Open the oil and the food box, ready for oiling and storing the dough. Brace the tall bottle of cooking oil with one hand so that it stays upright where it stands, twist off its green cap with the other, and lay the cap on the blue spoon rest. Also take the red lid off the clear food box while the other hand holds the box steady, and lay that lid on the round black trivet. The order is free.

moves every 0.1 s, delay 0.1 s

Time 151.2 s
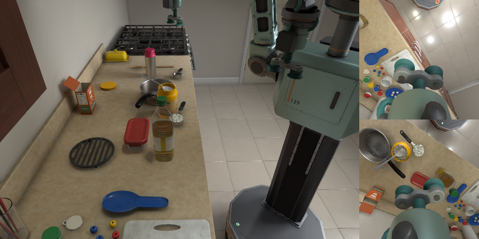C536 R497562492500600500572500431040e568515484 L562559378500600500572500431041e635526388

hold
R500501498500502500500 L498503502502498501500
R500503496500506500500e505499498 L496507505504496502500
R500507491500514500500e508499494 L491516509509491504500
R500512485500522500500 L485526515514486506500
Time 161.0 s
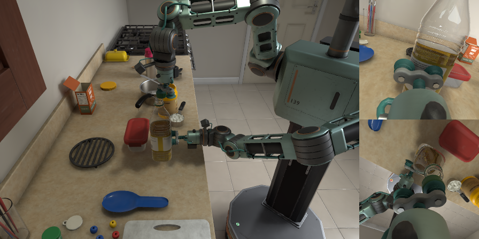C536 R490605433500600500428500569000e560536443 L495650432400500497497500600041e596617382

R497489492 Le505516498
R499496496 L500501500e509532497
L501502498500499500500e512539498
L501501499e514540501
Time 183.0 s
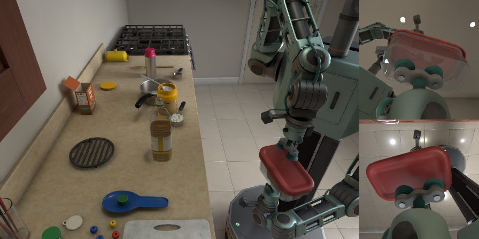C536 R579623382499600501475499597040e577526449 L578648380501400500525500403000e648680385

R500503499501500500460
R500510499503500501500
R500516498504500501500e500510485
R500518498505500501500e495513484
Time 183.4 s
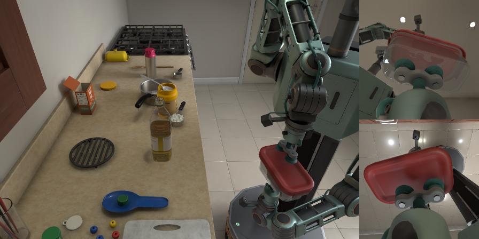C536 R579625381499600504475496597000e578527447 L578648381501400500525500403000e648680385

R500517499504500501500e492512486
R500513500e493509491
R500508501e495505495
Re497502498
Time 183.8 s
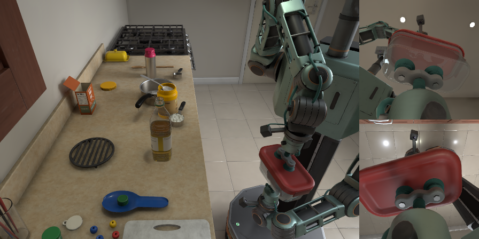C536 R579632381498600509475491596000e575532441 L578648380501400500525500403000e648680385

hold
hold
R500501500
hold
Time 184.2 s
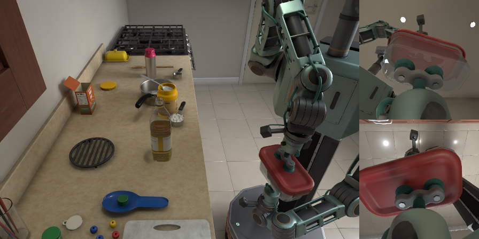C536 R579632381498600509475491596000e574532441 L578648380501400500525500403000e648680385

hold
R500497500
R500494500
R500491500
R500490500
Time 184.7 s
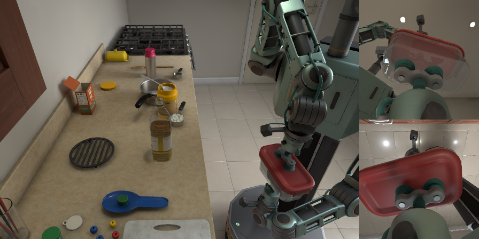C536 R579631381498600508475491596000e575532441 L578648380501400500525500403000e648680385

R500489500
R500490501
R500493500
hold
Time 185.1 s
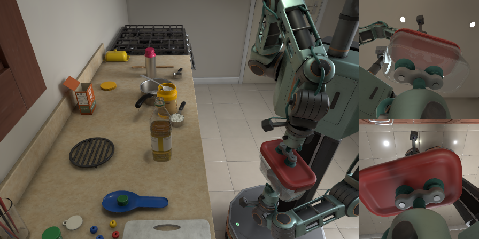C536 R579627381498600508475491596000e576530443 L578648380501400500525500403000e648680385

hold
hold
R499494501
R494488501
R478488501499501501500
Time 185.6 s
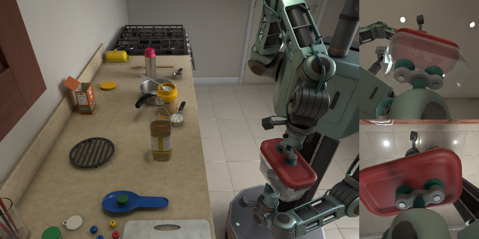C536 R579625381498600508475491596000e576529444 L578648380501400500525500403000e648680385

R460492501499502501500
R445495501499503501500
R438497501499503502500
R436497502499503502500
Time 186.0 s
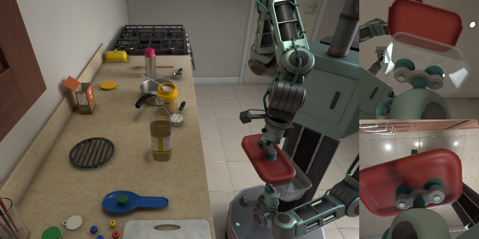C536 R560621381497600507478492597000e572528447 L578648380501400500525500403000e648680385

R436497503498504502500e477506502
R436499506498504502500e476508502
R436502509498503502500e477509501
R437504512498503503500e477509502
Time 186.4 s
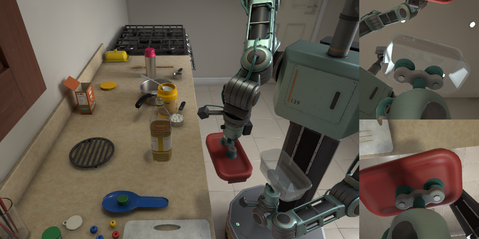C536 R533621383495600505483494598000e562531447 L578648380501400500526500403000e648680385

R438506514499503503500
R439509517499503502500
R440510518498503502500
R439510519498504502500
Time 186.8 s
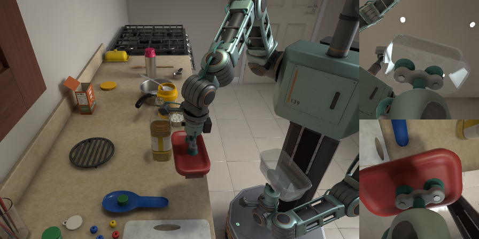C536 R507624390493600504488495599000e552536448 L578648380501400500525500403000e648681385

R439510519499503502500
R439510519499503502500
R440510518498503502500
R440510519498504502500
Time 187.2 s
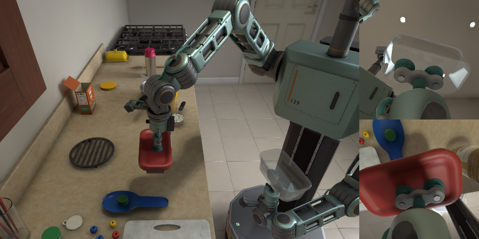C536 R481629398491600503493496600000e540543449 L578648380501400500525500403000e648681385

R439510519498504503500
R439511520498504503500
R441513522498503502500
R445518527498503502500
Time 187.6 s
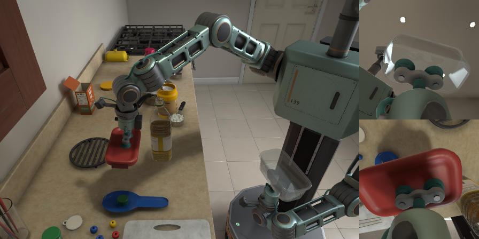C536 R455633407488599501498498600000e528556450 L578648380501400500525500403000e648681385

R450523532498503502500
R457528537498503502500
R463532541498504502500
R467534543498504502500
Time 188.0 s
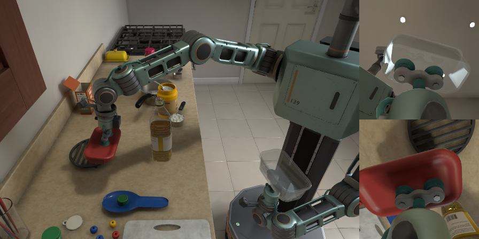C536 R435643421486599500502500600000e516572455 L578648380501400500525500403000e648681385

R469534544498504502500
R473532541499503502500
R476528535499502502500
R483520525
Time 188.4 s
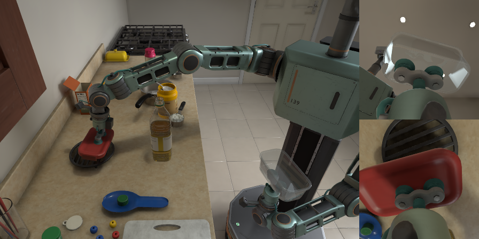C536 R423657439483599499508502600000e508585465 L578648380501400500525500403000e648681385

R490512515499501501500
R495505507
hold
hold
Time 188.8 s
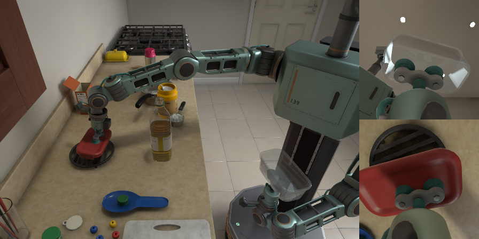C536 R419662445482598498509503600000e505593469 L578648380501400500525500403000e648681385

hold
R500506500
R500512500
R500515500
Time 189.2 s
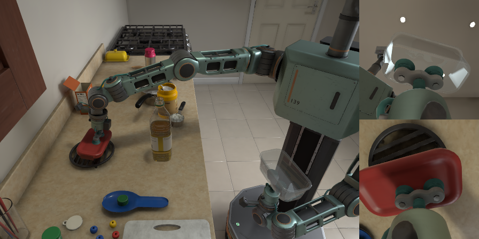C536 R419663445482598498509503600000e505594469 L578648380501400500525500403000e648681385

R499515500
R500513501
R500511501
R500509500
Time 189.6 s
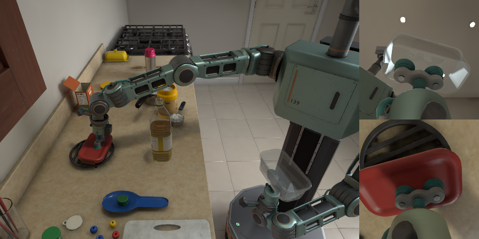C536 R419669445482598498509503600000e505599469 L578648380501400500525500403000e648681385

R500510500499500500530
hold
hold
hold
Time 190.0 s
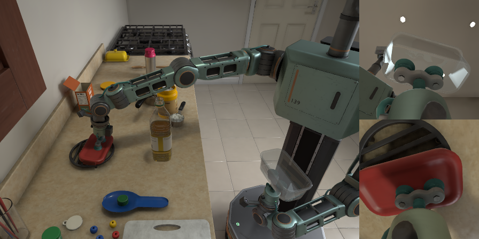C536 R419671445482598499509503600040e505601469 L578648380501400500525500403000e648681385

hold
hold
R501499499
hold
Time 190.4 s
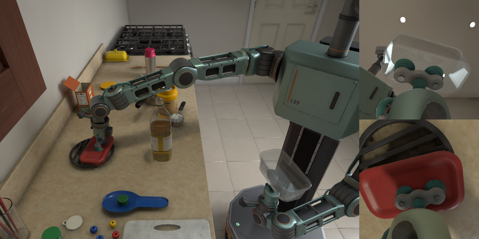C536 R419672445482598498509504600040e505602469 L578648380501400500525500403000e648681385

hold
hold
hold
R501493500
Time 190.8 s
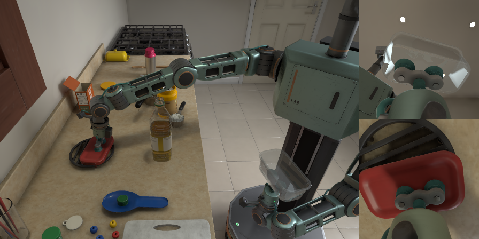C536 R419672445482598498509504600040e505602469 L578648380501400500525500403000e648681385

R501485500
R504474499501499500500
R509469495
R521471485500499499500
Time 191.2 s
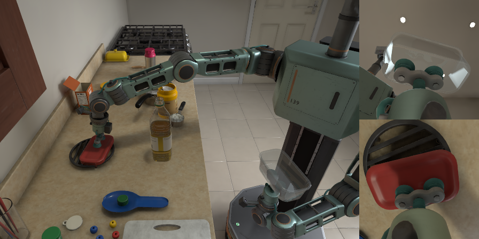C536 R420665444482598498508503600040e505595469 L578648380501400500525500403000e648681385

R534478475500498499500
R544483467501497499500
R549486462501497498500
R551487461501496497500e527465474
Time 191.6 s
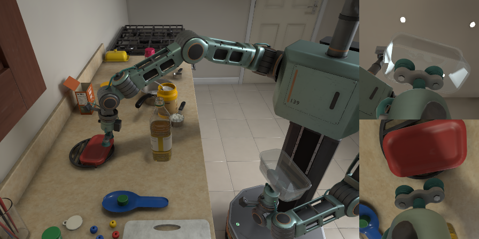C536 R435656433483599498505503600040e511574463 L578648380501400500525500403000e648681385

R551488461501496497500e529469474
R552488463501496498500e529471478
R553488464501497498500
R555487467501497498500
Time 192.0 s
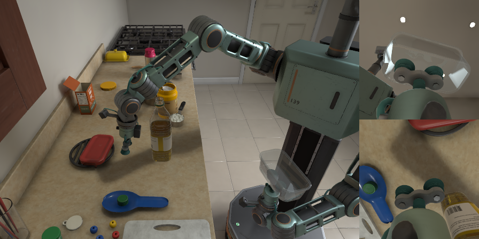C536 R456651417486599498499502600040e523560453 L578648380501400500525500403000e648680385

R557487470501496497500
R559487474501496497500
R560487478501496498500
R560487480501496498500e531476495
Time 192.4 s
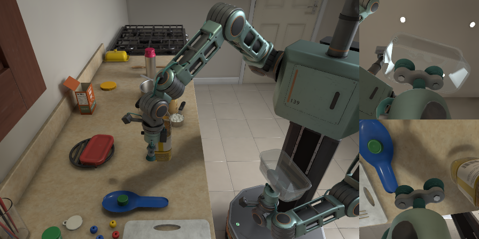C536 R481645404489599499494501600040e537549446 L578648380501400500525500403000e648680385

R561487481501497497500
R561488480501497497500
R561488480501496498500
R561487480500496498500
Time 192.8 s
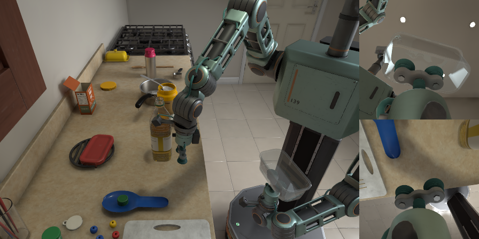C536 R506640396492600499489500599040e551539444 L578648380501400500525500403000e648680385

R561487480500497498500
R560487481501497497500
R560487481501496497500
R560488480501496498500e521493501
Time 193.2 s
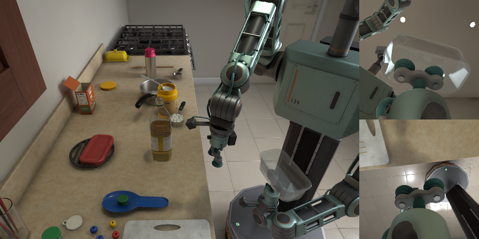C536 R532635387494600500484499599040e565533443 L578648380501400500525500403000e648680385

R560488480501496498500e514495502
R560487480500496497500e509497502
R560488482500497497500e509498499
R556490486501497498500e507500498
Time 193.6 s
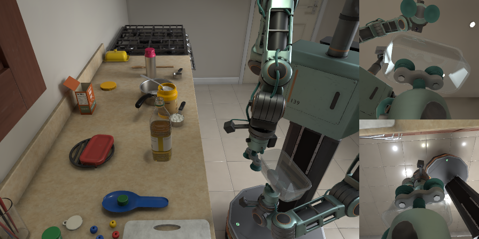C536 R558629378497600500478499598040e573531443 L578648380501400500526500403000e648680385

R550493492501497499500e508500498
R535497499500498499500e507499500
R520500505500499499500
R509501505
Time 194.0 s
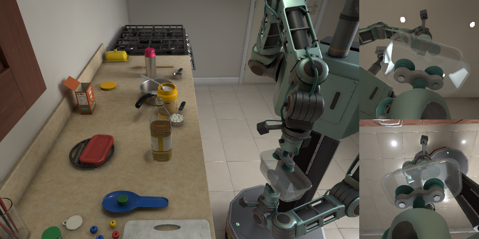C536 R576627376498600501475499597040e577530443 L578648380501400500525500403000e648680385

hold
hold
hold
R500506501500500500460
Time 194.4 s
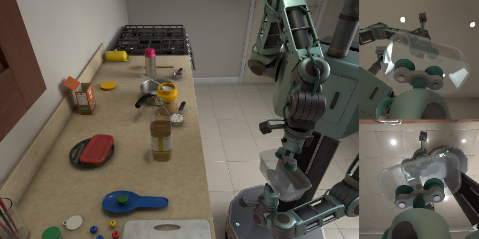C536 R578627377499600501475499597040e577530443 L578648380501400500525500403000e648680385

R500513501e492506494
R500522501e487511490
R499529500e484515486
R500532500e484518485
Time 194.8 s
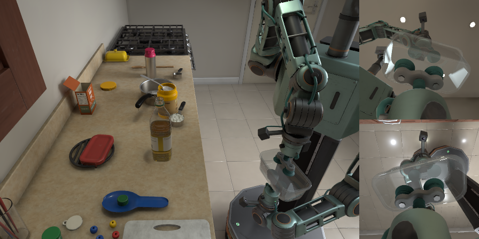C536 R578634377499600501475499597000e574532441 L578648380501400500525500403000e648680385

R500530500
R500524501
R500517501
R500512501
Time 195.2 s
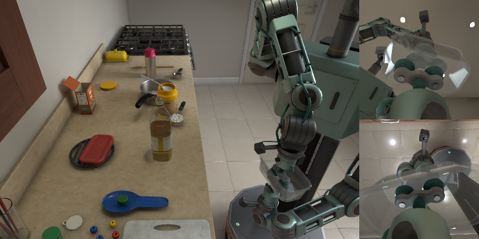C536 R577646377499600501475498597000e570539435 L578648380501400500525500403000e648681385

R500509501
R501505500
R501501500
hold
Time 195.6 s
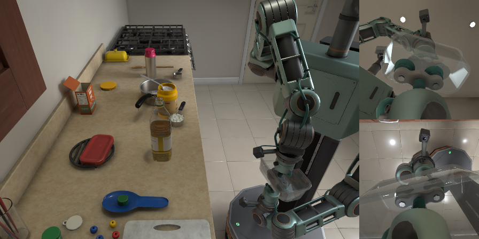C536 R577649377499600501475498597000e570541433 L578648380501400500525500403000e648681385

hold
L499500500500500500530
hold
hold
hold
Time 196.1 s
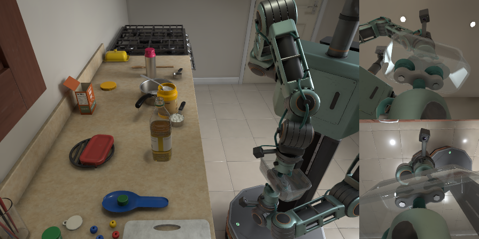C536 R577649377499600501475498597000e570541433 L578648380502400500525500403000e648680385

hold
hold
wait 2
R499497500 L500502500
R497491500 L500507501
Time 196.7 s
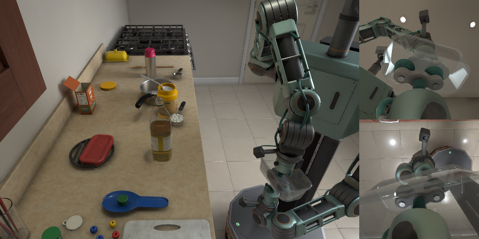C536 R578649377499600501475499597000e570541433 L578648380502400500525500403041e648680385

R487487499 L500515501
R471486498500501499500 L500522501
R456486497 L500527500
R447485496500502500500 L500529500
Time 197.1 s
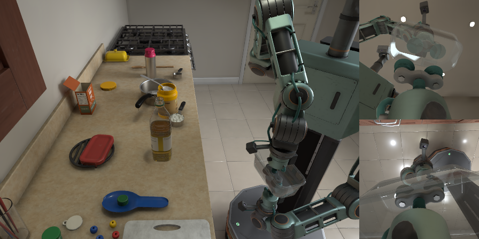C536 R569644377500600501476499597000e568539435 L578655381502400500525500403041e649680383

R444485496 L500525500e500501504
R443484496499502500500 L501518501e502504509
R443484496499502500500 L501511501e502503508
R443484496500502501500 L500505501
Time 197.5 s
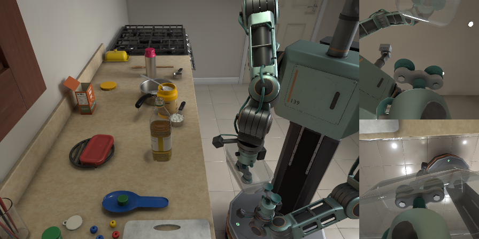C536 R545637375500600501478499598000e560539439 L578665381502400500525500403041e649680383

R443485496500502501500
R443485495500502500500
R443485497500502500500
R443486500500502501500
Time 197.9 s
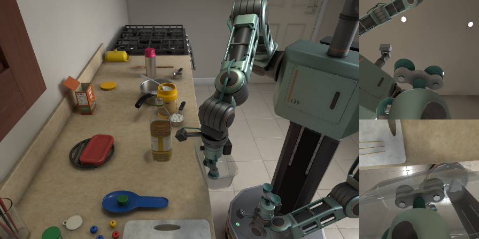C536 R521631373500600501481499598000e553543439 L578665381501400500525501403041e649680384

R443489506499503501500
R444493513
R445496521500502500500
R448499528500502500500
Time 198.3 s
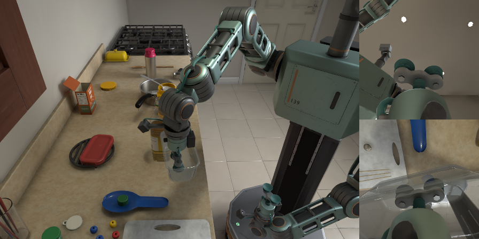C536 R497627377500600501484499599000e545549439 L578665381501400500525501403041e649680384

R450502533499503500500
R452504534
R453504535500502500500
R453504535500502501500
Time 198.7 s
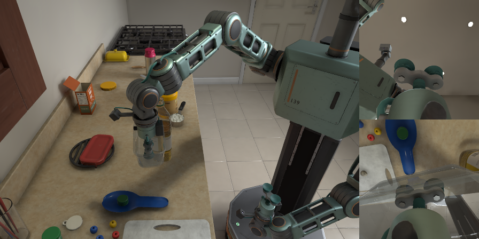C536 R476628391500600500487500599000e535553445 L578665381501400500525501403041e649680384

R452504535500502501500
R452504535500502500500
R456506538500502500500
R461509542500502500500
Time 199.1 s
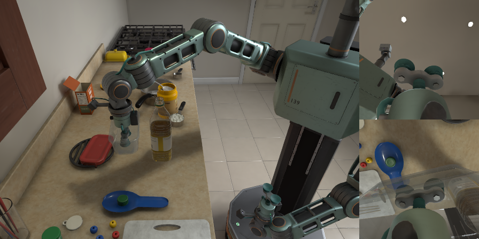C536 R456630406500600500490500600000e524560451 L578665381501400500525501403041e649680384

R472514547500503500500
R485519551
R499523552500502501500
R509525551500502501500e503478519
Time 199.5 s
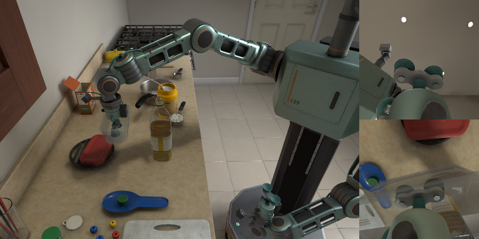C536 R446637427500600500493500600000e517563460 L578665381501400500525501403041e649680384

R514526551500502500500e504481516
R516526550500502499500
R514528547500502500500
R512532542500502500500
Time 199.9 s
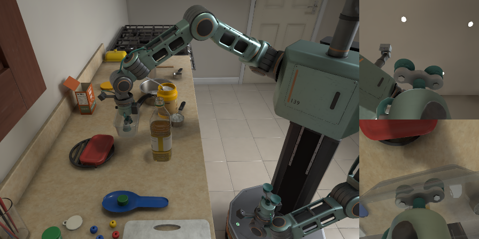C536 R452648448500600500496500600000e519555468 L578665381502400500525501403041e649680384

R509535532
R506537520500501500500
R503539510
R501540503
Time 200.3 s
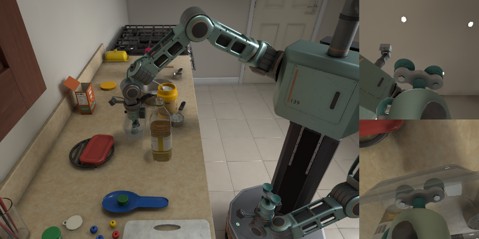C536 R455663460500600500499500600000e516557471 L578665381501400500525501403041e649680384

R500535500
R500526500
R500518500e494512502
R500512500
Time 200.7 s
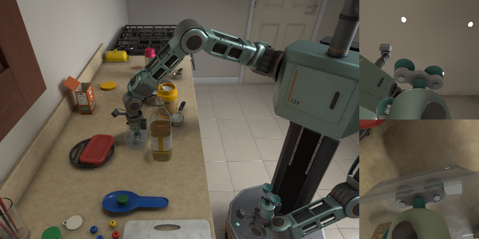C536 R455677460500600500498500600000e512567470 L578665381501400500525501403041e649680384

R500508500500500500530
hold
hold
hold
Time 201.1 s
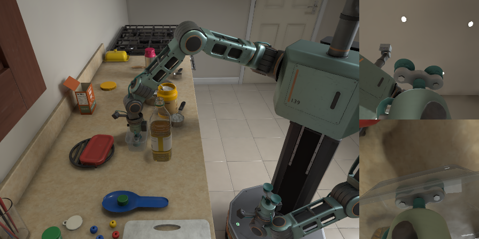C536 R455679460499600499499501600040e510569471 L578665381502400500525501403041e649680384

hold
hold
hold
hold
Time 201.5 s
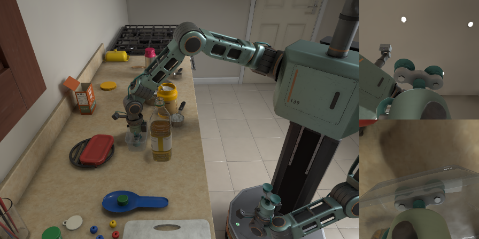C536 R455680460500600500499500600040e510569470 L578665381502400500525501403041e649680384

hold
R500493500
R500485500e506490495
R500474500e509483495
R501466500
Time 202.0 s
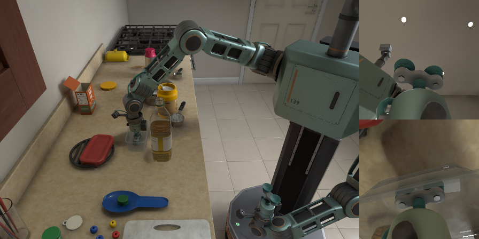C536 R455677461500600500499500600040e511567469 L578665381501400500525501403041e649680384

R500462500
R500462500
R500460500
R500459500
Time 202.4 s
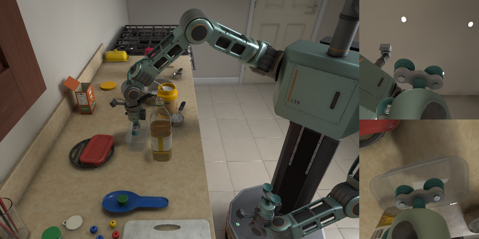C536 R455662461500600500499500600040e516557470 L578665381502400500525501403041e649680384

R500467500
R501478500
R500490500
hold
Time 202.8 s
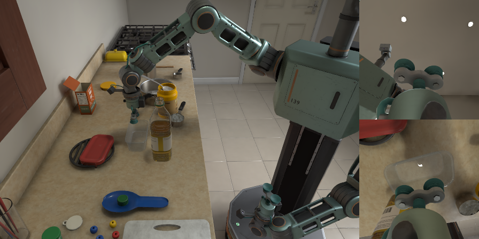C536 R455648460500600500498500600040e521549471 L578665381502400500525501403041e649680384

hold
hold
hold
hold
